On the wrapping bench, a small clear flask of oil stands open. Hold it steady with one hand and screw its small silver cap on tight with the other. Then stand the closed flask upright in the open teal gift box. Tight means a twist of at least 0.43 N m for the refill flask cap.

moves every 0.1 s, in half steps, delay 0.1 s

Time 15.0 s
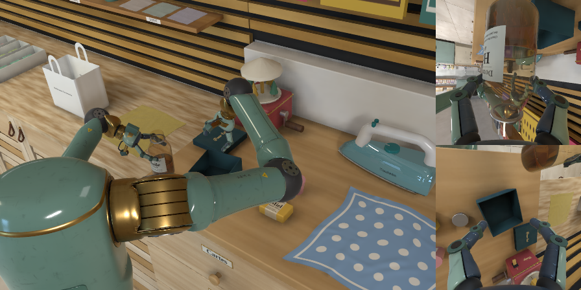C535 R486672496465592517425461553052t500468596i500532597e518649429 L447674495585547478525500597051t500532596i500470597e392660444

R546534483508440469500i500501500
R544536482506440469500i500502500
R544538482504438471500i500501500
R540542482500438472500i500501500
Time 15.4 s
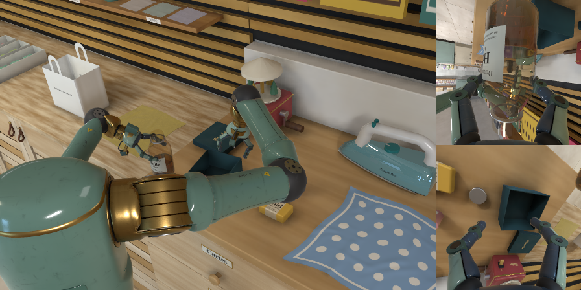C535 R497680493481598510403480512055t500467596i500533597e519648428 L447674495585547478525500597051t500532596i500470597e392660444

R532546485498438474500i500501500
R523546489497442476500t500499500
R515542490495450480500i500501500
R507534493496466486500t500499500i500501500
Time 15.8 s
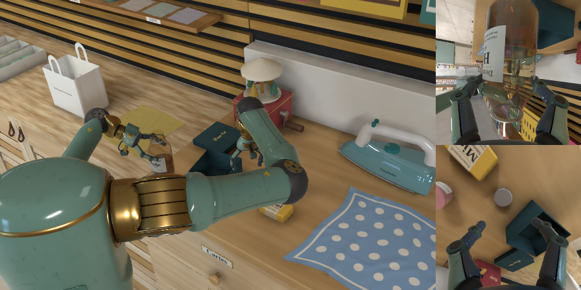C535 R504690491496600503405497469056t500466596i500533597e519649428 L447674495585547478525500597051t500532596i500470597e392660444

R501528496497482494500i500501500
R499522496t500499500i500502500
R499518496i500501500
R498512498i500501500
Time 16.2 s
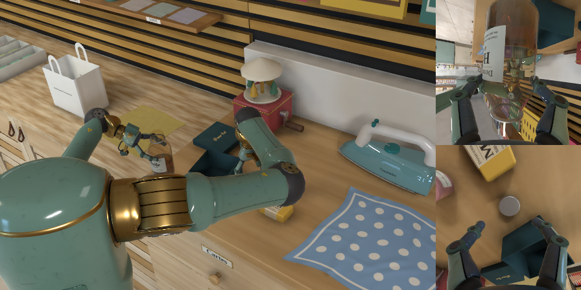C535 R505696490500600500409500458058t500465596i500535597e518651428 L447674496585547478525500597051t500532596i500470597e392660444

hold
hold
hold
R497512496
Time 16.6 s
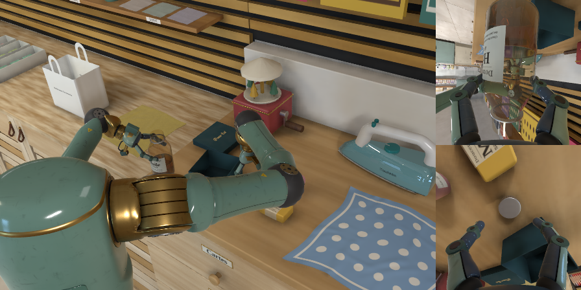C535 R505698491500600500409500458059t500465596i500535597e517651428 L447674495585547478525500597051t500532596i500470597e392660444

R497528494i500499500
R497536494
R499534494t500501500
R497528494t500509500i500488500
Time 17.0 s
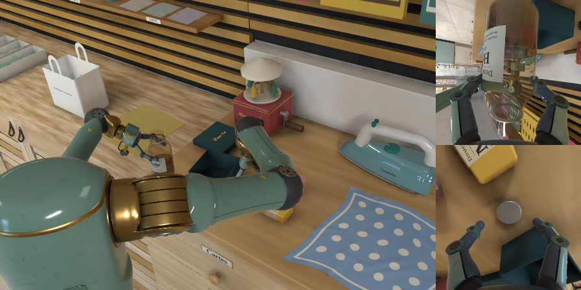C535 R505704490500600500409500458059t500465596i500535597e516654428 L447674495585547478525500597051t500532596i500470597e392660444

R497522496t500504500i500496500
R497518496t500510500i500485499
R497516496t500499500i500502500
Rt500498500
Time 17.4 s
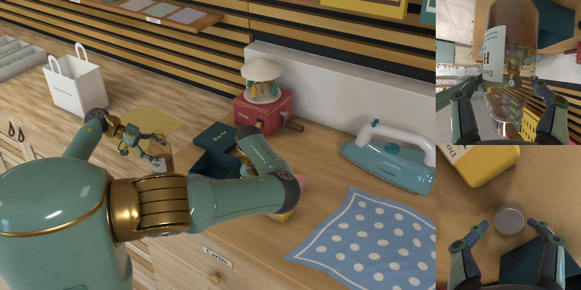C535 R504709490499600500409500458041t500473596i500525597e515655428 L447674495585547478525500597051t500532596i500470597e392660444

Ri500507500
hold
Rt500505500i500495500
Ri500495500
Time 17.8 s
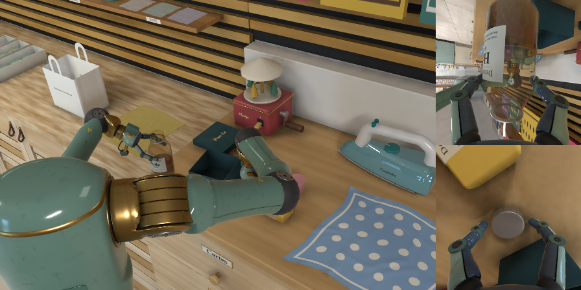C535 R504710490500600500409500458050t500469596i500530597e515656428 L447674495585547478525500597051t500532596i500470597e392660444

Rt500505500
Rt500505500i500495500
Rt500505500i500495500
Rt500505500i500495500
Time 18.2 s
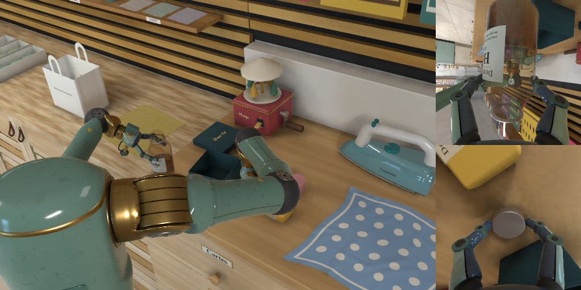C535 R504710490500600500409500458037t500476596i500524597e515655428 L447674495585547478525500597051t500532596i500470597e392660444

Rt500505499i500492498
Rt500514496i500478493
Rt500522492i500467485
Rt500525490i500465483
Rt500526488i500465481
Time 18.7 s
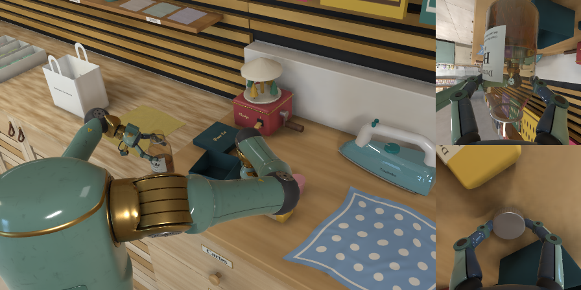C535 R504710490500600500409500458033t500478596i500522596e515655428 L447674495585547478525500597051t500532596i500470597e392660444

Rt500527488i500464481
Ri500463480
Rt500527488i500463479
Ri500462478
R497488496t500528487i500461477
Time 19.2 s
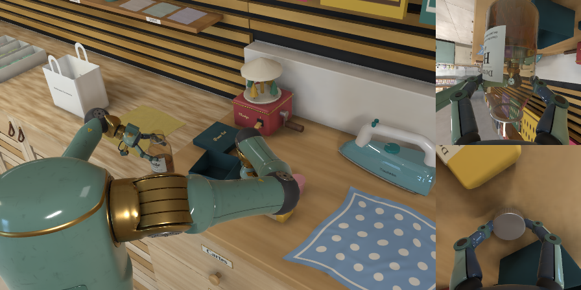C535 R504710490500600500409500458032t500479596i500522596e515655428 L447674495585547478525500597051t500532596i500470597e392660444

R497472496t500529486i500461476
R494454499500492498500i500460475
R484438500500480498500t500529485i500460474
R468430504500464500500t500530485i500459473
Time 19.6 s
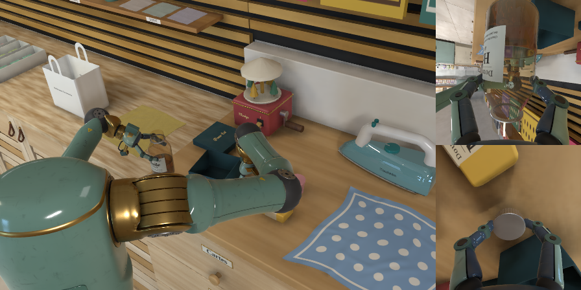C535 R504703490500600500411500454032t500479596i500522596e517653428 L447674495585547478525500597051t500532596i500470597e392660444

R449428509500450500500t500530484i500459472
R431432514500440500500
R417440516500434500500t500531483i500458471
R415442514500432500500
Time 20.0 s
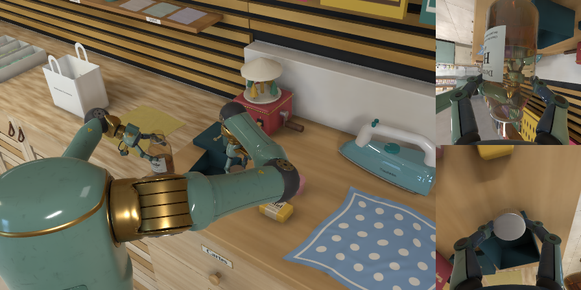C535 R492689493500600500435500424031t500479595i500522596e513650434 L447674495585547478525500597051t500532596i500470597e392660444

R417438512500434500500
R422430505500434500500e466474545
R429424500500434500500e474456542
R437416495500434500500e481438537
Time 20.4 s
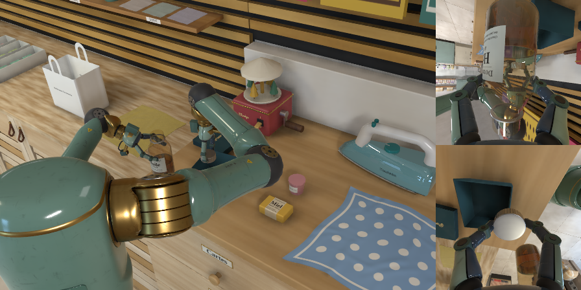C535 R475675495500600500479500402031t500480595i500522596e507644443 L447674496585547478525500597051t500532596i500470597e392660444

R444412490500434500500e482432533
R448416487500438500500e482434527
R448426489500442500500e475438526
R444440492500448500500e469446525
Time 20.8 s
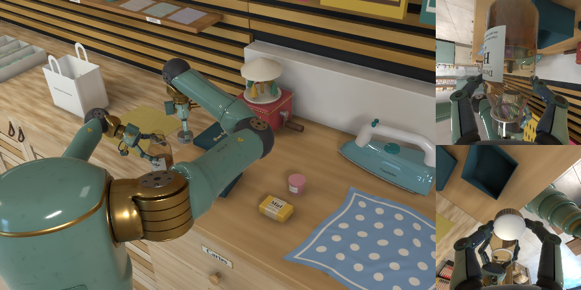C535 R464658494500600500526500403031t500480595i500522596e503630449 L447674495585547478525500597051t500532596i500470597e392660444

R443456494500454500500e469454521
R447472495500462500500e467460521
R453486496500470500500e472474516
R461492497500480500500
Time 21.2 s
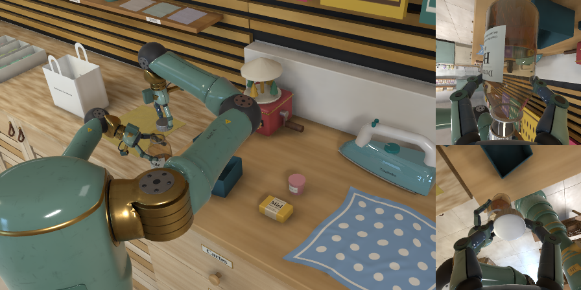C535 R452650493500600500555499416031t500480595i500522596e497622453 L447674495585547478525500597051t500532596i500470597e392660444

R467496498500490500500
R473500498 Li500546475
R479500497
R486500498
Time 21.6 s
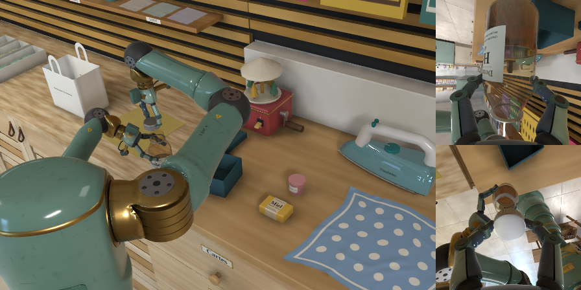C535 R446650493500600500561499420031t500480595i500522596e493621455 L447674496585547478525500597051t500532596i500470597e392660444

hold
hold
hold
R506504503
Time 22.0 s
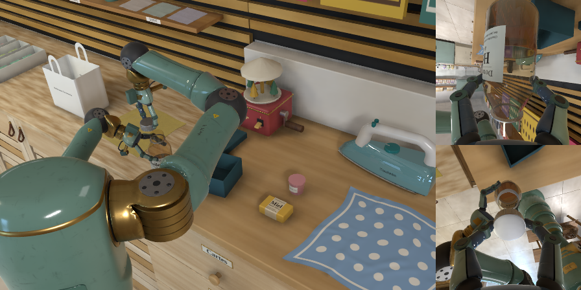C535 R445650494500600500560500420031t500480595i500522596e493621455 L447674495585547478525500597051t500532596i500470597e392660444

R515512508
R515518508
R511522507
R505524503502500500500
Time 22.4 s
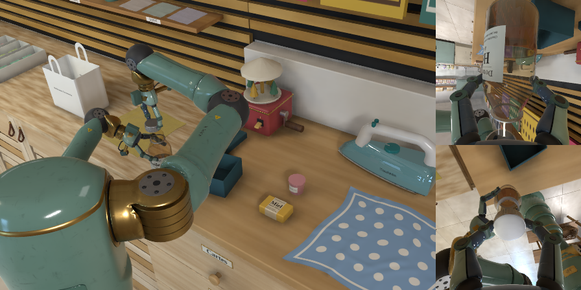C535 R448653495500600499560499420031t500480595i500522596e494623454 L447674496585547478525500597051t500532596i500470597e392660444

R500524498
R497518496
R498514498
R500512498
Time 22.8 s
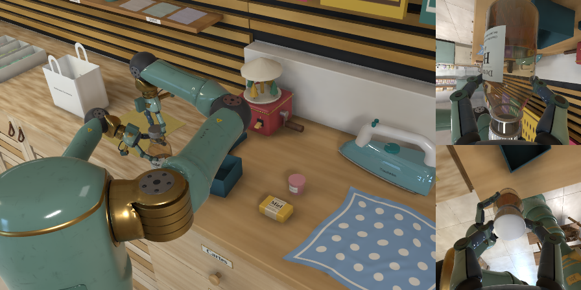C535 R448658496500600500560500420031t500480595i500522596e495626454 L447674495585547478525500597051t500532596i500470597e392660444

R499508496500504500500
R499504496500528500500
R499502496500554500500
R499500494500582500500e496498503
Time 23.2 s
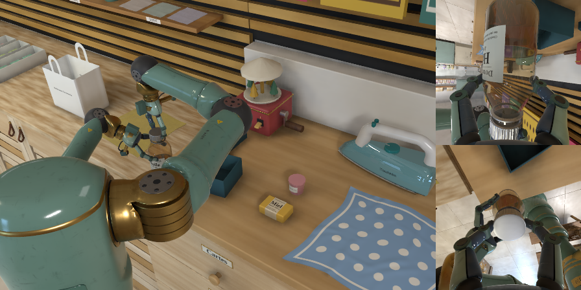C535 R449660496500600500549500413031t500480595i500522596e495626454 L447674495585547478525500597051t500532596i500470597e392660444

R499500494500600500500
R499500494500608500500
R497500494500610500500
R497500494502610500500
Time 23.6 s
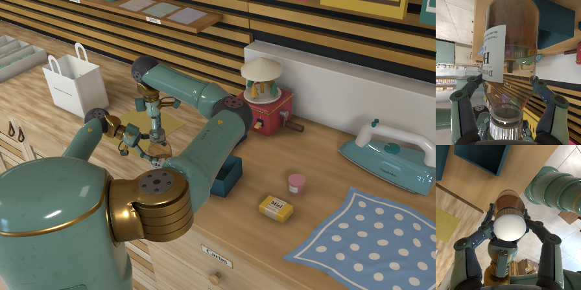C535 R449660495500600500479500402031t500480595i500522596e496627454 L447674496585547478525500597051t500532596i500470597e392660444

R497500492502610500500e500496500
R497500494500610500500
R497500494500610500500
R495500495500610500500
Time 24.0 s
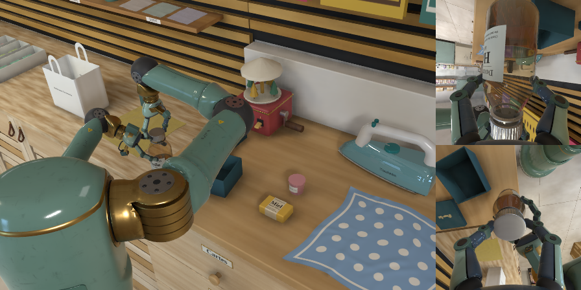C535 R449660495500600500415500447031t500480595i500522596e496626454 L447674495585547478525500597051t500532596i500470597e392660444

R495500497500610500500
R495500497500610498500
R495500497500610498500e494496503
R495500497502610500500
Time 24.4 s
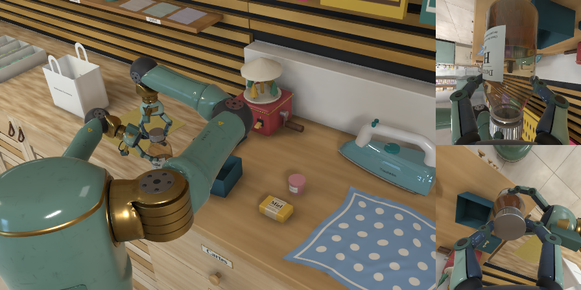C535 R448660494500600500403500524031t500480595i500522596e495627454 L447674495585547478525500597051t500532596i500470597e392660444

R496500499502610500500
R496500499500610500500
R496500499500602500500t500524490i500465482
R498500498500564500500t500509498i500486497
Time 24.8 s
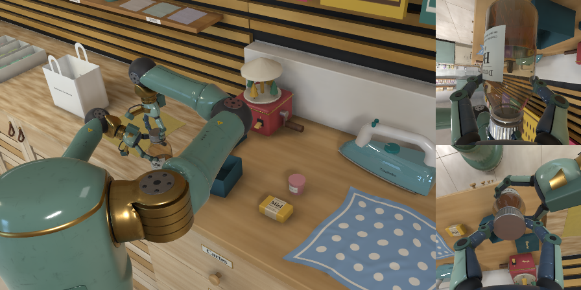C535 R447660495500600500450500586031t500480595i500522596e495627454 L447674495585547478525500597051t500532596i500470597e392660444

R497500496500524498500t500499500i500501500
Rt500497500i500503500
R499500496500500500500t500495500i500504500
Rt500494500i500504500
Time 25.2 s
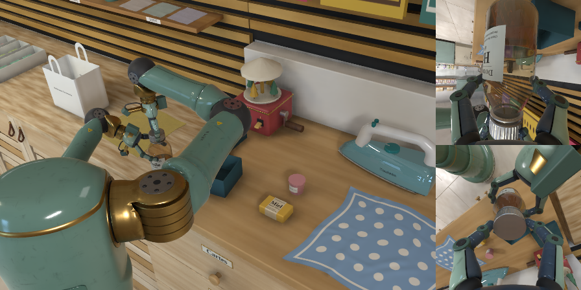C535 R447660495501600500467500594037t500477595i500525596e495627454 L447674495585547478525500597051t500532596i500470597e392660444

hold
Rt500498501i500501501
R498498498
R500498500
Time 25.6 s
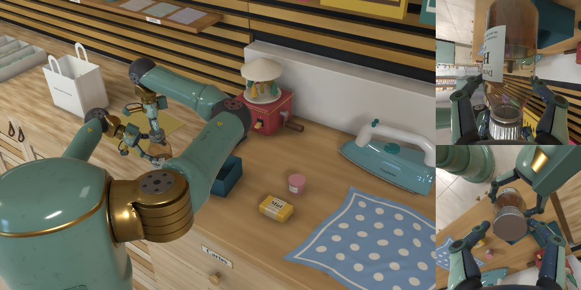C535 R447660495500600500467500594045t500472596i500528597e495627454 L447674496585547478525500597051t500532596i500470597e392660444

R502498500
R502498500
hold
hold
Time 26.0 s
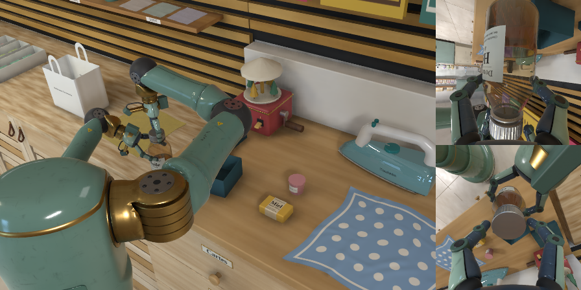C535 R448660495500600500467500594044t500472597i500528597e495627454 L447674495585547478525500597051t500532596i500470597e392660444

hold
hold
R497498496t500505500i500495500
hold
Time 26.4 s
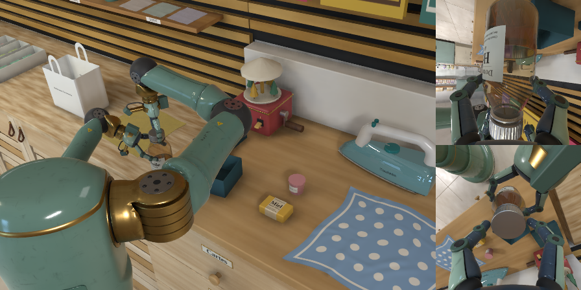C535 R448660495500600500467500594044t500472597i500528597e495627454 L447674495585547478525500597051t500532596i500470597e392660444

Rt500505500
R497498496t500505500i500494500
Rt500507499i500490498
Rt500517495i500475491
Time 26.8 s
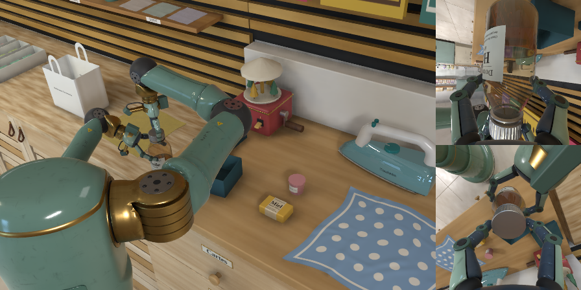C535 R448660495500600500467500594036t500477597i500524598e495627454 L447674496585547478525500597051t500532596i500470597e392660444

Rt500524490i500465482
Rt500524490i500465482
R497498496500506500500t500526489i500464481
R497498496500528500500t500526489i500463480
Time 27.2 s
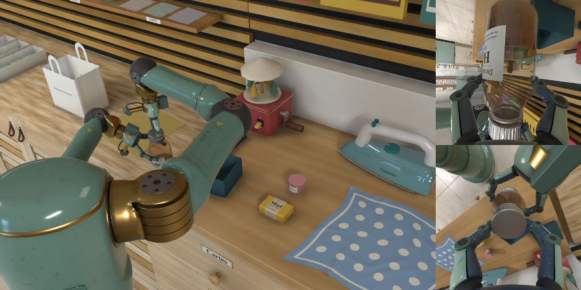C535 R448660495500600500467500595032t500479596i500522597e495628454 L447674495585547478525500597051t500531596i500469597e392660444

R497498496500554500500t500526488i500462479
R497498496500580500500i500462478e498496500
R497496496502598500500t500527487i500461477
R499496496502600500500
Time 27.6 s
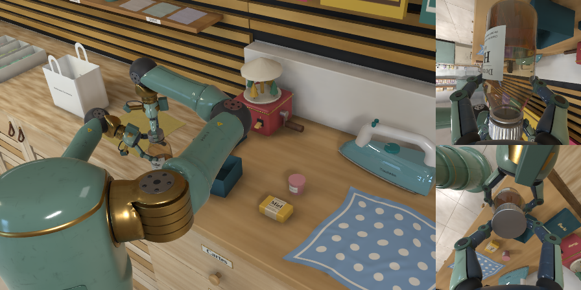C535 R448660495500600500512500599032t500479596i500522597e495627454 L447674496585547478525500597051t500532596i500470597e392660444

R500498498500592500500t500528486i500460475
R498498498500576500500
R498498498500560500500t500530484i500459472
R498498498500546500500t500531482i500458470
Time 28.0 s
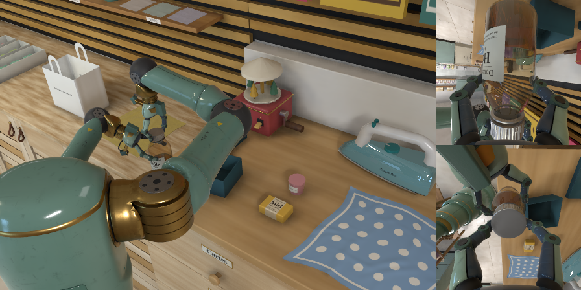C535 R448660495500600500567500574031t500479596i500521597e495628454 L447674496585547478525500597051t500532596i500470596e392659444

R498498498502534500500
R498496498502524500500t500531482i500462473
R498496498500518500500t500531483i500463474
R498498500
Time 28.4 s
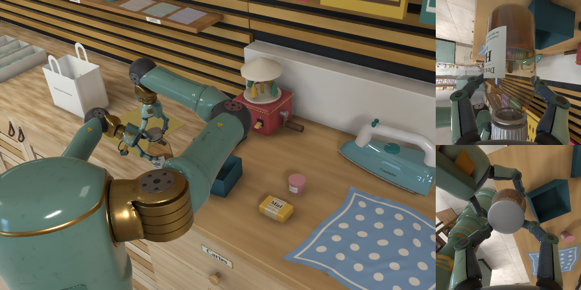C535 R448660495501600500582499557027t500480596i500518596e495628454 L447674496585547478525501597052t500533596i500471596e392659444

hold
Rt500522486i500482488 Lt500461488i500542477
hold
Rt500497504i500509509
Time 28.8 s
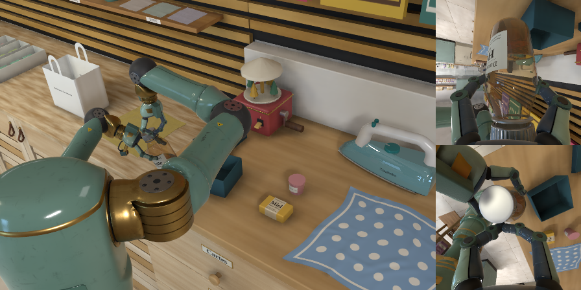C535 R448660495501600500584500555000t500492593i500498588e495628454 L447674496585547478525501597052t500535596i500473596e392659444

Rt500499503i500508508
Rt500501502i500506507
R498500498t500504501i500502503
Rt500505500i500497501
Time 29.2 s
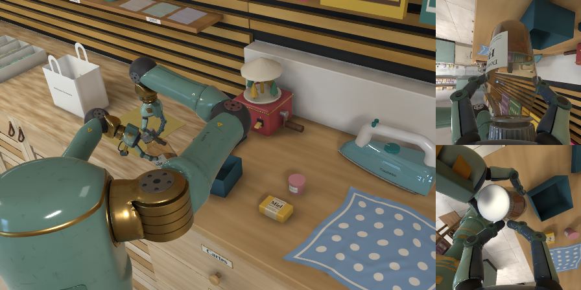C535 R448660495501600500584500555003t500491596i500505596e495628454 L447674496585547478525501597052t500535596i500472596e392659444

R498498498t500492500i500510500
R499488496502496500500t500477499i500524500
R497480496502488500500t500468497i500528500
R495478497500478500500t500470496
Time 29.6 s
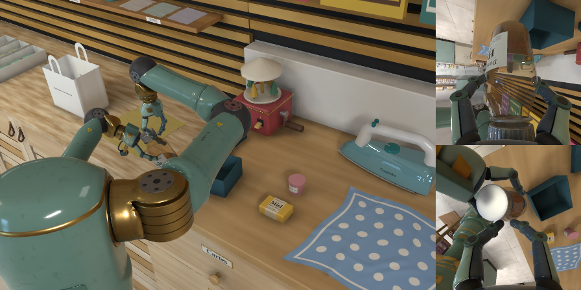C535 R448659495501600500583499556025t500480597i500516597e495627454 L447674496585547478525500597052t500534595i500472596e392660444

R496482499500470500500t500483497
R492486499500466500500t500501501e492486503
R488490502500466500500t500508503
R486494502500466500500t500509503
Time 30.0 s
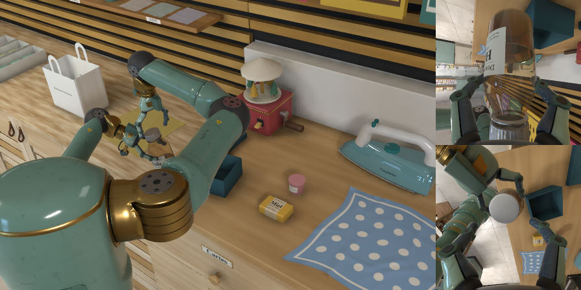C535 R447655495500600500569500573060t500460595i500531597e493625455 L447674496585547478525500597051t500533596i500471596e392660444

R486498504500466500500t500505501
R486498504500466500500 Lt500463489i500544476
R484500504500466500500
R484500502500468500500
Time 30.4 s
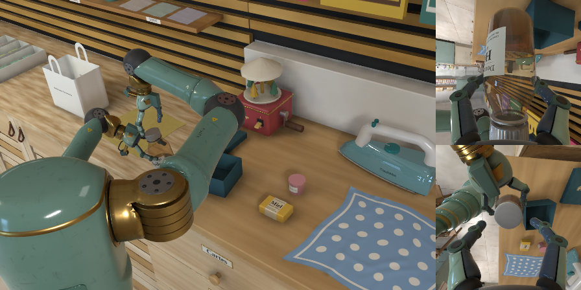C535 R444655497500600500548500588053t500467596i500532597e490625456 L447674496585547478525500597051t500533596i500471596e392660444

R486500502500470500500
R488500502502472500500
R490500501502478500500
hold
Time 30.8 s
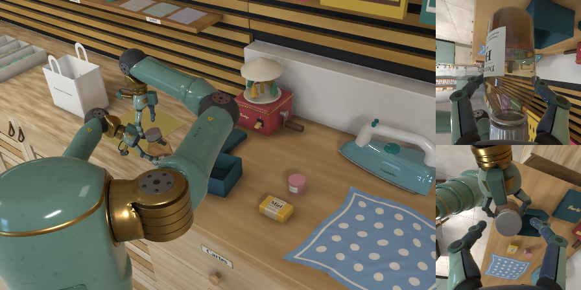C535 R442656498500600501528499596053t500467596i500532597e488625457 L447674496585547478525500597051t500533596i500471596e392660444

R498498498
R500498498500500500500
hold
R497498496
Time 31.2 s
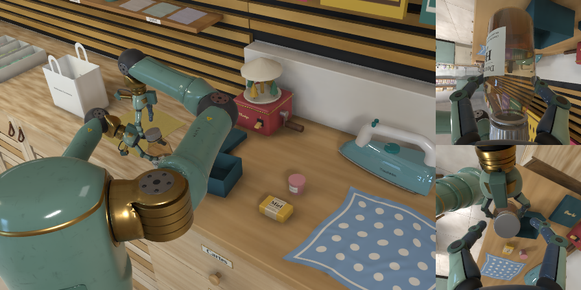C535 R442656499500600501525499597053t500467596i500532597e488625457 L447674495585547478525500597051t500533596i500471596e392660444

hold
hold
R501502494497500494500
R505510493494500487500i500499500
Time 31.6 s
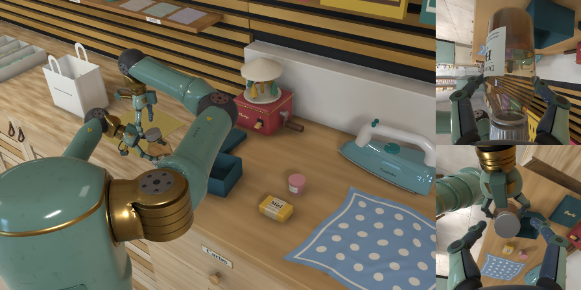C535 R442656498500600500526500597053t500467596i500532597e488625457 L447674495585547478525500597051t500533596i500471596e392660444

R507514493494498483500t500503500i500492500e483492506
R505514491493498481500t500499500i500499500e481484507
R505510491494500483500t500503500i500494500e482484504
R505508493496500486500t500515498i500479495e484488504 Le508492501
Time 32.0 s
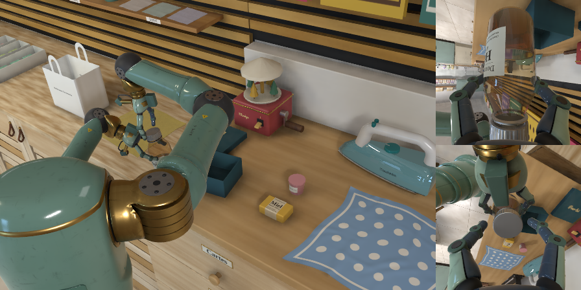C535 R444659497513599495525501597049t500468596i500528597e485623458 L447674495585547478525500597051t500533596i500471596e392660444

R503504494499500492500t500501500i500499500
R501502496t500499500i500505500
Rt500495501i500508501
Rt500498500
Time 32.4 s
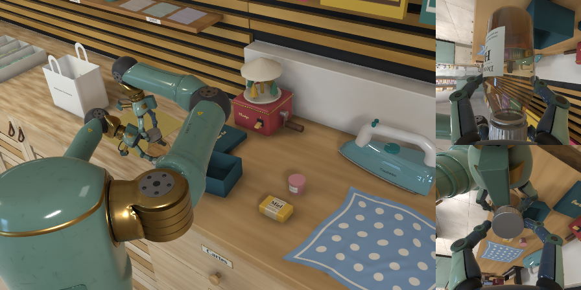C535 R445660497518598494525501597043t500472596i500526597e485622458 L447674496585547478525500597051t500532596i500470596e393660444

Ri500502500
hold
R497500496t500502500i500498500
Rt500505500i500495500
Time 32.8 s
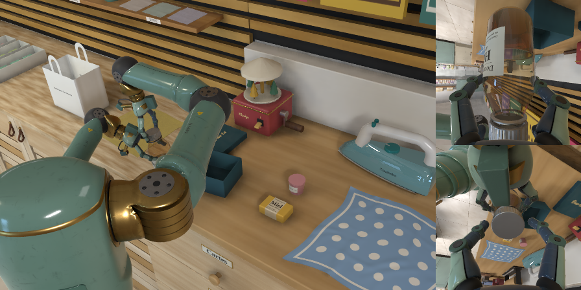C535 R445660497518598494525502597048t500470596i500529597e485622458 L447674496585547478525500597051t500532596i500470596e393660444

hold
Rt500505500i500495500
R499498496t500505500i500495500
Rt500505500i500495500
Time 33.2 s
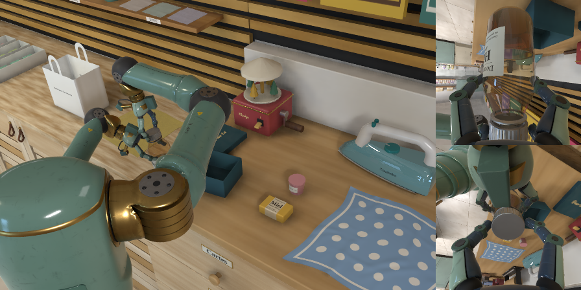C535 R444660497518598494525502597038t500476596i500524597e485622458 L447674496585547478525500597051t500532596i500470596e393660444

Rt500502500i500497500
Rt500515496i500478493
Rt500526488i500463480
Rt500532483i500458471
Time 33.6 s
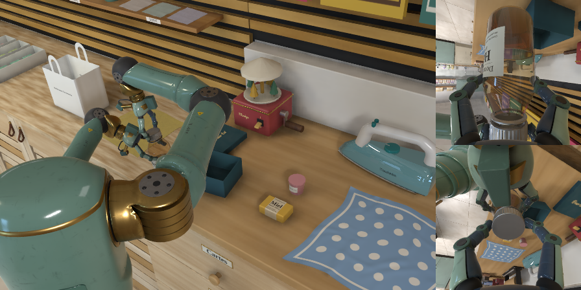C535 R445660497518598494525502597034t500477596i500522597e485622458 L447674496585547478525500597051t500532596i500470596e393660444

hold
R497498496500504498500t500531483i500458471
R497498496502510498500
R498498498502516500500i500458470
